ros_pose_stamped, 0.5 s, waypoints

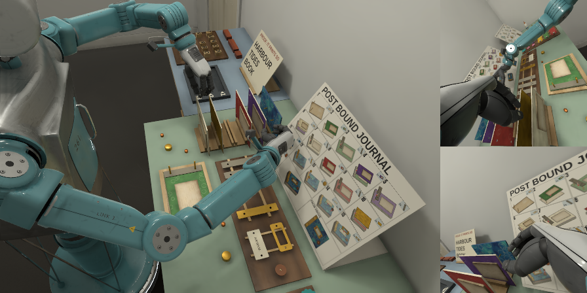R 686 -28 128, 2 92 -40, 100 0 4, 20, tips 15 29 124, 21 64 125, 4 64 125. L 493 111 208, 0 0 -100, -57 82 0, 6, tips 15 -36 125, 21 -57 125, 4 -57 125. Base. Camera 368 -622 781, 17 65 -74, 97 -25 1
right_pose: {position: {x: 0.6864, y: -0.0280, z: 0.1284}, orientation: {x: -0.584, y: -0.600, z: -0.400, w: 0.373}}
right_gripper: {position: 0.0202}
right_thumb: {thumb_x: 0.0153, thumb_y: 0.0292, thumb_z: 0.1245}
right_index: {index_x: 0.0212, index_y: 0.0644, index_z: 0.1252}
right_middle: {middle_x: 0.0039, middle_y: 0.0645, middle_z: 0.1251}
left_pose: {position: {x: 0.4925, y: 0.1107, z: 0.2080}, orientation: {x: -0.296, y: 0.955, z: -0.001, w: 0.001}}
left_gripper: {position: 0.0059}
left_thumb: {thumb_x: 0.0149, thumb_y: -0.0362, thumb_z: 0.1245}
left_index: {index_x: 0.0210, index_y: -0.0567, index_z: 0.1250}
left_middle: {middle_x: 0.0042, middle_y: -0.0574, middle_z: 0.1251}
base: {forward: 0.0000, left: 0.0000, turn_left: 0.000}

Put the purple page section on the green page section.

right_pose: {position: {x: 0.6869, y: 0.0296, z: 0.1048}, orientation: {x: -0.593, y: -0.597, z: -0.391, w: 0.373}}
right_gripper: {position: 0.0201}
right_thumb: {thumb_x: 0.0154, thumb_y: 0.0292, thumb_z: 0.1245}
right_index: {index_x: 0.0212, index_y: 0.0641, index_z: 0.1249}
left_pose: {position: {x: 0.4925, y: 0.1108, z: 0.2079}, orientation: {x: -0.296, y: 0.955, z: -0.001, w: 0.001}}
left_gripper: {position: 0.0060}
left_thumb: {thumb_x: 0.0147, thumb_y: -0.0362, thumb_z: 0.1250}
left_index: {index_x: 0.0215, index_y: -0.0570, index_z: 0.1247}
left_middle: {middle_x: 0.0042, middle_y: -0.0575, middle_z: 0.1248}
base: {forward: 0.0000, left: 0.0001, turn_left: 0.000}
